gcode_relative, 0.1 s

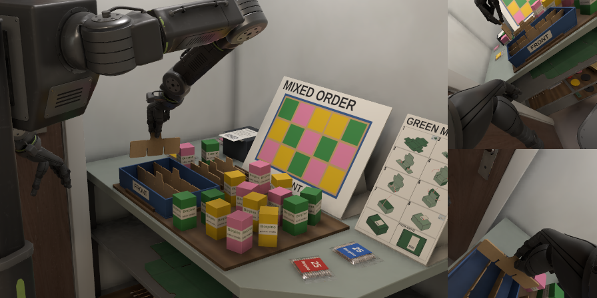R 481 4 160, -1 7 -100, 46 88 6, 0, tips 13 33 104, 20 43 106, 5 44 105, -9 36 47, -18 35 43. L 240 156 53, -8 0 -100, -98 21 8, 81, tips 13 10 103, 18 -89 104, 3 -90 105, -11 -90 102, -24 -88 86. Base. Camera -823 -977 678, 81 48 -33, 51 -86 0

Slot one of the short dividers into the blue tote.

T1 G91 G1 X-0.1 Y0.4 Z-6.7
